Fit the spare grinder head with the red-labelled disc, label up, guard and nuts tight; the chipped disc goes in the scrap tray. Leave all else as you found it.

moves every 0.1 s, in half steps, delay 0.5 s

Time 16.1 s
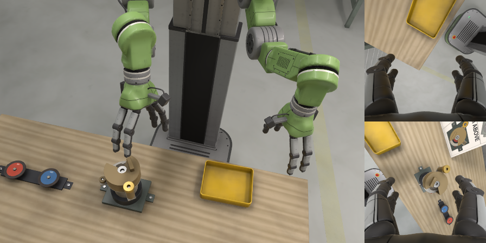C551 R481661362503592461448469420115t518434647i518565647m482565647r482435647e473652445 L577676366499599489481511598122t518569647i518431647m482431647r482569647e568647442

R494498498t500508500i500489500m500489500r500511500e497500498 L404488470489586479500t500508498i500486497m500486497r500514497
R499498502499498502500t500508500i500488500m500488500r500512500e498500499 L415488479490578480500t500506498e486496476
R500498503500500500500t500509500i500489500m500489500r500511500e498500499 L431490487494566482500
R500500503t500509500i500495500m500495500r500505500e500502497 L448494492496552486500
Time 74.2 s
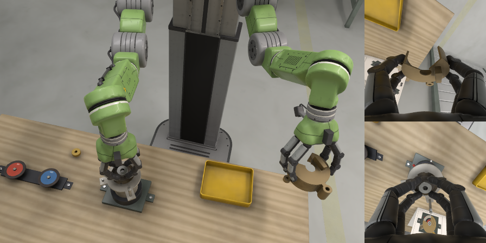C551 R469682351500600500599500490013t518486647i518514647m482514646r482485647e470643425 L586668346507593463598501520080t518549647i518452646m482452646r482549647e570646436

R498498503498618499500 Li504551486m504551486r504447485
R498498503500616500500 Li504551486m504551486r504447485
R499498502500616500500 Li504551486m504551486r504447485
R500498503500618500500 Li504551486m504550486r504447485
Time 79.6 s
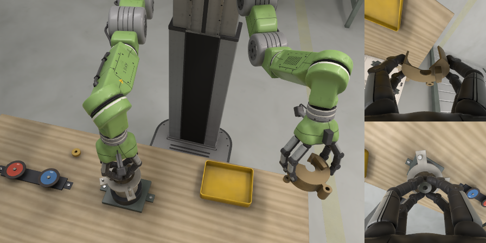C551 R468682351500600500405500470009t519488646i518512646m482511646r482489646e470625428 L586668346507593463598501520080t519549647i518453647m482453646r482549647e570647436

R499498502500616500500 Li503551486m503550486r503447485
R498498503500618500500m500499500 Li503551486m503550486r503447485
R500498503500618500500 Li503551486m503550486r503447485
R500498503499616502500 Li503551486m503550486r503447485
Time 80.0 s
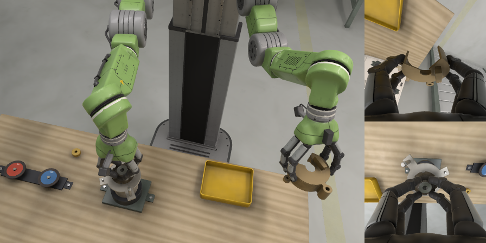C551 R469682351500600500407500538014t518485646i518515646m482515646r482485646e470630428 L586668346507593463598501520080t519549647i518453647m482453646r482549647e570647436

R500498503500616500500 Li503551486m503550486r503447485
R499500504500618500500 Li503551486m503550486r503447485
R498500503500618500500 Li504551486m504550486r503447485
R499498502500616500500 Li504551486m504550486r503447485
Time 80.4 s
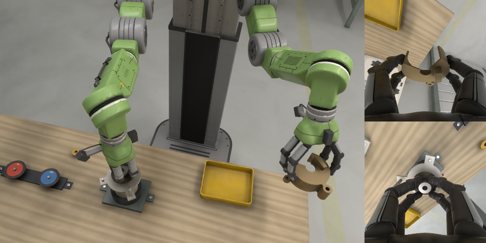C551 R469682351500600501481500598012t518486646i518514646m482514646r482485646e470634427 L586668346507593463598501520080t519549647i518453647m482453646r482549647e570647436

R499498502500616500500 Li504551486m504550486r503447485
R500498503500618500500 Li504551486m504550486r504447485
R500498503500618500500 Li504551486m504550486r504447485
R498498503500616500500e499506494 Lt499469495i504551486m504550486r504447485
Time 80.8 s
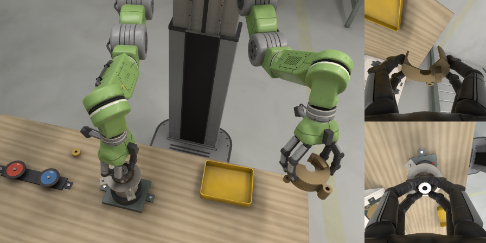C551 R469682351500600500554500584012t518486646i518514646m482514646r482485646e470639426 L586668346507593463598501520080t519549647i518453647m482453646r482549647e570647436

R498500503500616500500e500500497 Li504551486m504550486r504447485
R498498503498618499500e500498497 Li504551486m504550486r504447485
R500498503498618499500e500500497 Li504551486m504550486r504447485
R500498503500618500500e500500497 Li504551486m504550486r504447485
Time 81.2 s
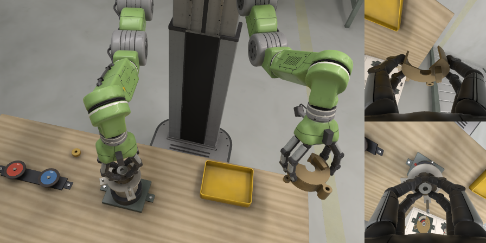C551 R469682351500600500599500511012t518486646i518514646m482514646r482485646e470643425 L586668346507593463598501520080t519549647i518453647m482453646r482549647e570647436

R499498504500618500500e500500497 Li504551486m504550486r504447485
R498498503500616500500e497500498 Li504551486m504550486r504447485
R499498502498616499500e498500499 Li504551486m504550486r504447485
R499498502498618499500 Li504551486m504550486r504447485
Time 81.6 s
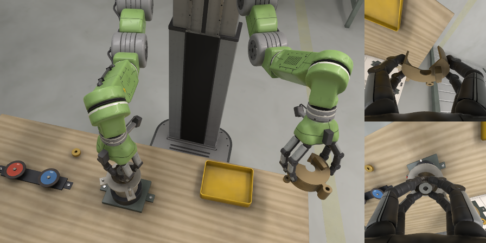C551 R469682351500600500572500431012t518486646i518514646m482514646r482485646e470643425 L586668346507593463598501520080t519549647i518453647m482453646r482549647e570647436

R499498504500610500500 Li504551486m504550486r504447485
R499500504500568500500 Li504551486m504550486r504447485
R500500503500524500500 Li504551486m504550486r504447485
Li504551486m504550486r504447485
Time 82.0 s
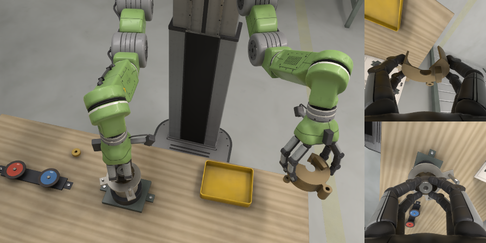C551 R469682351500600500493500400012t518486646i518514646m482514646r482485646e470643425 L586668346507593463598501520080t519549647i518453647m482453646r482549647e570647436

Li504551486m504550486r504447485
Rt500502500i500498500m500498500r500502500 Li504551486m504550486r504447485
R498498503500498500500t500504500i500496500m500496500r500505500 Li504551486m504550486r504447485
R498498503500496500500i500496500m500496500 Li504551486m504550486r504447485
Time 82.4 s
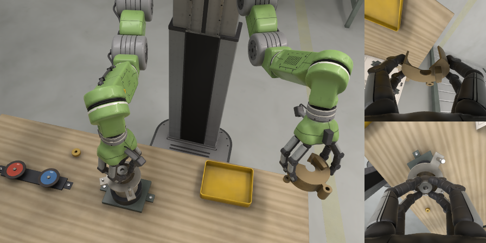C551 R469682351500600500435500424012t518486646i518514646m482514646r482485646e470645424 L586668346507593463598501520080t519549647i518453647m482453646r482549647e570647436

R498498503500496500500t500504500i500498500m500496500r500505500 Li504551486m504550486r504447485
R498498503500488500500t500499500i500501500m500495500r500505500 Li504551486m504550486r504447485
R498500503500448500500t500501499i500497499m500498499r500502499 Li504551486m504550486r504447485
R499500504500406500500t500505498i500491497m500494497r500506497 Li504551486m504550486r504447485
R500498503498386499500i500492497 Li504551486m504550486r504447485
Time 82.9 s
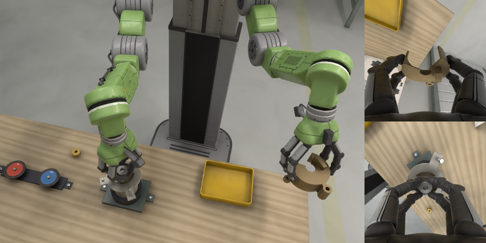C551 R469682351500600500436500423008t518488647i518512647m482511646r482489647e470645424 L586668346507593463598501520080t519549647i518453647m482453646r482549647e570647436

R500498503498382499500i500492497m500494498r500506497 Li504551486m504550486r504447485
R499496504500382500500r500506497 Li504551486m504550486r504447485
R499496504500384500500t500504498 Li504551486m504550486r504447485
R500498503500384500500r500506498 Li504551486m504550486r504447485
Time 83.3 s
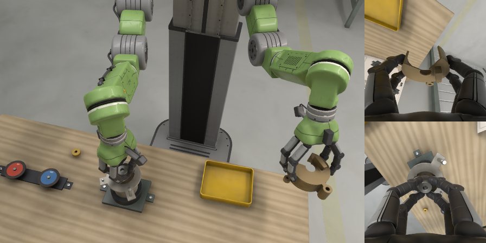C551 R468682351500600500459500409007t518489646i518512647m482509646r482491647e470644424 L586668346507593463598501520080t519549647i518453647m482453646r482549647e570647436

R500498503500382500500 Li504551486m504550486r504447485
R499496504500382500500 Li504551486m504550486r504447485
R499498504500382500500 Li504551486m504550486r504447485
R499498504500382500500 Li504551486m504550486r504447485
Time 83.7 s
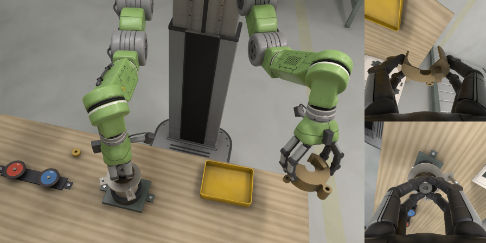C551 R468682351500600500543500410003t519491646i518510646m482508646r482492646e469640426 L586668346507593463598501520080t519549647i518453647m482453646r482549647e570647436

R499498504500382500500 Li504551486m504550486r504447485
R499498504500384500500 Li504551486m504550486r504447485
R499498504500384500500 Li504551486m504550486r504447485
R499498504500382500500 Li504551486m504550486r504447485
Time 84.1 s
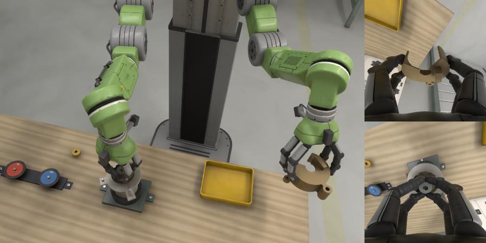C551 R469682351500600500599500487002t519492645i518510646m482508646r482492646e470636426 L586668346507593463598501520080t519549647i518453647m482453646r482549647e570647436

R498498506500382500500 Li504551486m504550486r504447485
R498498506500382500500 Li504551486m504550486r504447485
R498498503500382500500 Li504551486m504550486r504447485
R498498503500384500500 Li504551486m504550486r504447485
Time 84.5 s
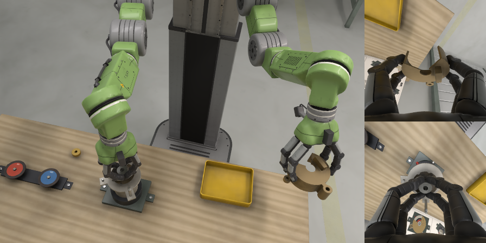C551 R469682351500600501573499568002t519492645i518510646m482507646r482492646e470632427 L586668346507593463598501520080t519549647i518453647m482453646r482549647e570647436

R498496503498384499500e500492500 Li504551486m504550486r504447485
R498498503498382499500 Li504551486m504551486r504447485
R498498503500382500500e500502500 Li504551486m504551486r504447485e500498497
R498498503499382502500 Li504551486m504550486r504447485
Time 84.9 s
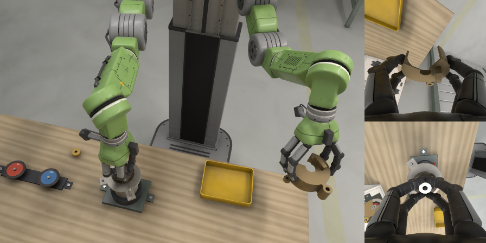C551 R469682351500600501505499600002t519491645i518509646m482507646r482492646e470628427 L586668346507593463598501520080t519549647i518453647m482453646r482549647e570647436

R498498503500382500500e500502500 Li504551486m504550486r504447485e500498497
R498498503500382500500 Li504551486m504550486r504447485
R498498503500390500500 Li504551486m504551486r504447485
R499498504500432500500 Li504551486m504551486r504447485
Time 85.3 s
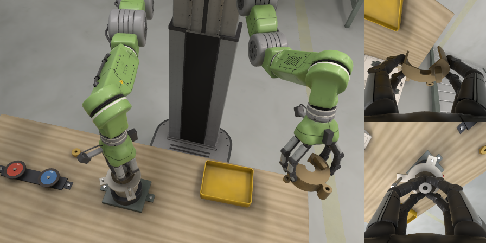C551 R469682351500600500426500567002t519491645i518509646m482507646r482492646e470627428 L586668346507593463598501520080t519549647i518453647m482453647r482549647e570647436

R500498503500476500500 Li504551486m504550486r504447485
Rt499502499i500495498m500497498r500505498 Li504551486m504550486r504447485
Rt499502500m500498499r500503499 Li504551486m504550486r504447485
Li504551486m504551486r504447485
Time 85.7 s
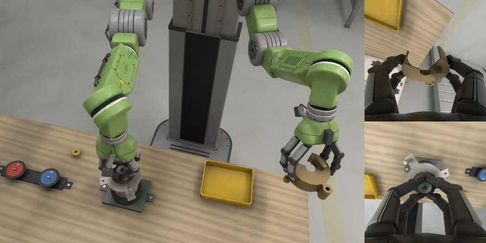C551 R469682351499600500401499486002t519491645i518509646m482507646r482492646e470626428 L586668346507593463598501520080t519549647i518453647m482453646r482549647e570647436

Li504551486m504551486r504447485
Rr500504498 Li504551486m504550486r504447485
Li504551486m504550486r504447485
Li504551486m504551486r504447485
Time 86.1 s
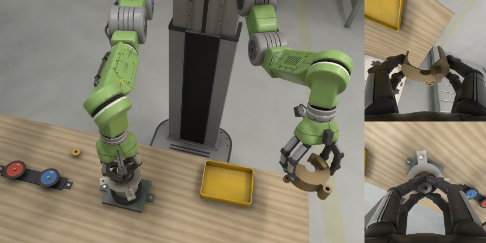C551 R469682351499600500406499467002t519491645i518510646m482507646r482492646e470625428 L586668346507593463598501520080t519549647i518453647m482453646r482549647e570647436

Li504551486m504551486r504447485
Li504551486m504551486r504447485
Li504551486m504550486r504447485
Rt499501499i500496499m500499499r500503499 Li504551486m504550486r504447485
R499498502500502500500t499498500i500500499m500502500r500499500 Li504551486m504551486r504447485
R499498502500504500500t500495500i500503500m500505500r500495500 Li504551486m504551486r504447485
R499498502498506499500t500495501i500504500m500506501r500494501 Li504551486m504551486r504447485
R500498503498530499500t500495501i500504501m500506501r500494501 Li504551486m504550486r504447485
R500500503500574500500m500505501r500495501 Li504551486m504550486r504447485
R499500502500606500500t500499500m500502500r500498500 Li504551486m504551486r504447485
R498498503500616500500t500501500 Li504551486m504551486r504447485
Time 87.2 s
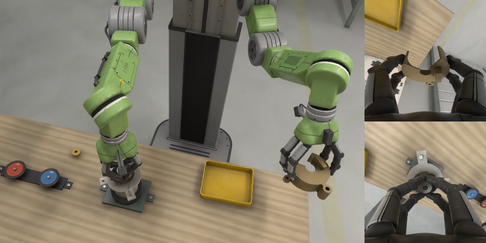C551 R469682351499600500405499468004t519490646i518510646m482508646r482492646e470625428 L586668346507593463598501520080t519549647i518453647m482453647r482549647e570647436

R499498504500618500500m500499500r500501500 Li504551486m504551486r504447485
R499500504500618500500 Li504551486m504551486r504447485
R500500503500616500500 Li504551486m504551486r504447485
R499498502500616500500 Li504551486m504551486r504447485
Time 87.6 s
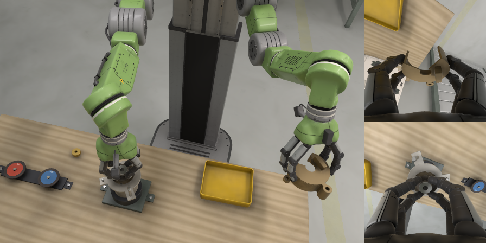C551 R469682351500600500401500516014t519485647i518514647m482515647r482485647e470628428 L586668346507593463598501520080t519549647i518453647m482453646r482549647e570647436

R499498502500618500500 Li504551486m504551486r504447485
R499498502500618500500 Li504551486m504551486r504447485
R498498503500616500500 Li505551486m505551486r504447485
R498498503500616500500 Li505551486m505551486r504447485
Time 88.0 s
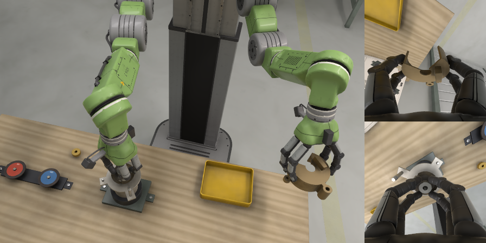C551 R469682351500600500440500580012t519486647i518514647m482514647r482485647e470633427 L586668346507593463598501520080t519549647i518453647m482453647r482549647e570647436

R500500503500618500500 Li505551486m505551486r504447485
R500500503500618500500 Li505551486m505551486r504447485
R498498503500616500500 Li505551486m505551486r504447485
R498498503500616500500 Li505551486m505551486r504447485
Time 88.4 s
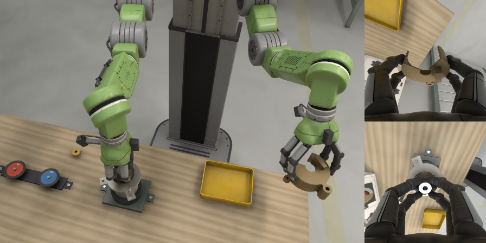C551 R469682351500600500524500597012t519486647i518514647m482514647r482486647e470637426 L586668346507593463598501520080t519549647i518453647m482453647r482549647e570647436

R499498502500618500500e498504496 Li505551486m505551486r505447485
R500500503500618500500 Li505551486m505551486r505447485
R499498504500616500500e501502496 Li505551486m505551486r505447485
R499498504500616500500e500500497 Li505551486m505551486r505447485
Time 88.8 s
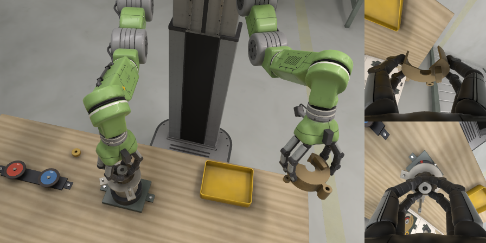C551 R469682351500600500594500533012t519486647i518514647m482514647r482486647e470641425 L586668346507593463598501520080t519549647i518453647m482453647r482549647e570647436

R499498502500618500500e500498497 Li505551486m505551486r505447485
R499500502498618499500e500500497 Li505551486m505551486r505447485
R499498502498618499500 Li505551486m505551486r505447485
R499498504500618500500 Li505551486m505551486r505447485
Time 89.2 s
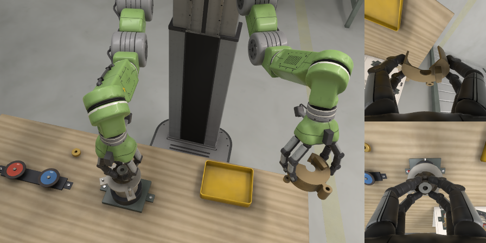C551 R469682351500600500591500458012t519486647i518514647m482514647r482486647e470643424 L586668346507593463598501520080t519549647i518453647m482453647r482549647e570646436

R499498504500616500500 Li505551486m505551486r505447485
R500498503500616500500 Li505551486m505551486r505447485
R499498502500592500500 Li505551486m505551486r505447485
R498498503500544500500 Li505551486m505551486r505447485
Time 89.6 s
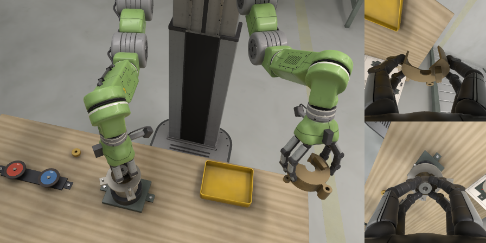C551 R469682351500600500526500403012t519486647i518514647m482514647r482486647e470644424 L586668346507593463598501520080t519549647i518453647m482453647r482549647e570646436

Re500480510 Li505551486m505551486r505447485
R499498504500500500500 Li505551486m505551486r505447485
Li505551486m505551486r505447485
Rt500505500i500494500m500495500r500506500 Li505551486m505551486r505447485
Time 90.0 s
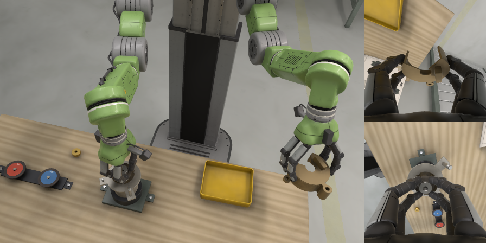C551 R469682351500600500444500417012t519486647i518514647m482514647r482486647e470647423 L586668346507593463598501520080t519549647i518453647m482453647r482549647e570646436

R500500503500496500500 Li505551486m505551486r505447485
Rt500505500i500494500m500495500r500506500 Li505551486m505551486r505447485
R498498503498496499500t500505500i500493500m500494500r500506500 Li505551486m505551486r505447485
R498498503498470499500t500506500i500494499r500506499 Li505551486m505551486r505447485
R499500504500424500500t500502499i500496498m500497499r500504498 Li505551486m505551486r505447485
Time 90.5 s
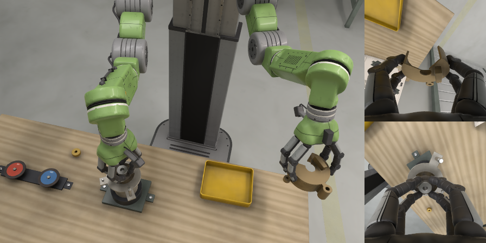C551 R469682351500600500435500424011t519487647i518514647m482513647r482487647e470647423 L586668346507593463598501520080t519549647i518453647m482453647r482549647e570646436

R499500504500394500500t499506497i500490495m500492496r500510495 Li505551486m505551486r505447485
R500500503500384500500t499506497i500488495m500490496r500512495 Li505551486m505551486r505447485
R500498503500382500500m500490496 Li505551486m505551486r505447485
R500498503500382500500 Li505551486m505551486r505447485
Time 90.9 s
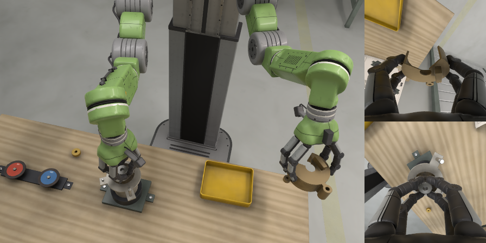C551 R469682351500600500439500421002t519491647i518510648m482510648r482490648e469647423 L586668346507593463598501520080t519549647i518453647m482453647r482549647e570646436

R499498504500382500500 Li505551486m505551486r505447485
R499498504500384500500 Li505551486m505551486r505447485
R500498503500384500500 Li505551486m505551486r505447485
R500498503500382500500 Li505551486m505551486r505447485
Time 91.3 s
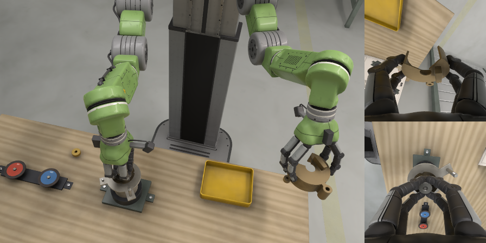C551 R469682351500600500512500401000t519494647i518509647m482508647r482492647e470644424 L586668346507593463598501520080t519549647i518453647m482453647r482549647e570646436

R499498504500382500500 Li505551486m505551486r505447485
R499498504500384500500 Li505551486m505551486r505447485
R499498504500382500500 Li505551486m505551486r505447485
R499498504500382500500 Li505551486m505551486r505447485
